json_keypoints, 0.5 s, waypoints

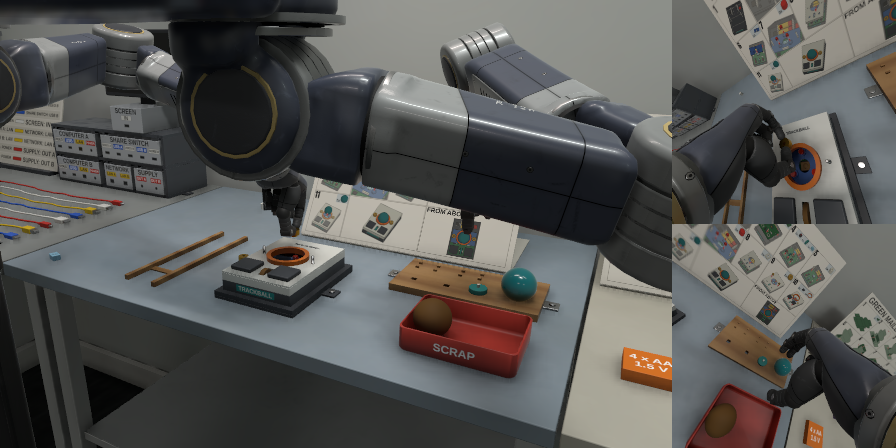R 459 -294 152, 0 0 -100, 100 1 0, 63, tips 15 8 124, 24 85 125, 7 86 126, -10 40 66, -21 40 59. L 452 6 75, 0 1 -100, -95 -32 0, 6, tips 18 -32 106, 19 -60 108, 6 -45 63, -10 -43 56, -22 -42 51. Base. Camera -270 -466 382, 83 45 -32, 48 -88 0
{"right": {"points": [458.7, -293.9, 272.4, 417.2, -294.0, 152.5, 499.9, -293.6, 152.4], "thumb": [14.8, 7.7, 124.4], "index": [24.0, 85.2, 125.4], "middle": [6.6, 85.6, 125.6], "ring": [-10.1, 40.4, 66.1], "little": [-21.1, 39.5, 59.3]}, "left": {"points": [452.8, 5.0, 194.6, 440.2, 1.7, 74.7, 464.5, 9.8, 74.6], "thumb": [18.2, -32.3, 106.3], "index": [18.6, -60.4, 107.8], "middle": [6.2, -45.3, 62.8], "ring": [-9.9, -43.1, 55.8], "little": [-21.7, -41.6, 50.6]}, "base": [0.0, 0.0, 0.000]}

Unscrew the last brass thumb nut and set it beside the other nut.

{"right": {"points": [458.4, -293.9, 272.5, 416.9, -294.1, 152.5, 499.6, -293.8, 152.4], "thumb": [14.8, 7.8, 124.4], "index": [23.9, 85.1, 125.4], "middle": [6.7, 86.2, 125.5], "ring": [-10.2, 40.4, 65.7], "little": [-21.5, 39.5, 58.7]}, "left": {"points": [500.9, 93.5, 189.7, 491.0, 96.1, 69.7, 510.4, 91.1, 69.7], "thumb": [18.4, -37.3, 103.7], "index": [19.3, -55.0, 105.2], "middle": [6.2, -45.0, 62.6], "ring": [-10.1, -43.4, 55.7], "little": [-21.1, -41.2, 50.9]}, "base": [-0.2, 0.0, 0.000]}
